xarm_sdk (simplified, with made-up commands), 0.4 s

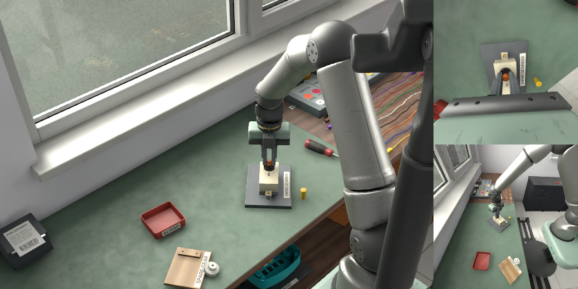R 504 -172 83, 0 0 -100, -74 -68 0, 13. Base. Camera -283 645 1026, 62 -49 -61, -66 -75 -6
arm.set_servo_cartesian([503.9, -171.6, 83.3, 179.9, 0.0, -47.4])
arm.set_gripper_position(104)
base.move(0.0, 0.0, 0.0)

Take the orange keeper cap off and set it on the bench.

arm.set_servo_cartesian([503.6, -171.4, 90.8, 179.9, 0.0, -47.4])
arm.set_gripper_position(0)
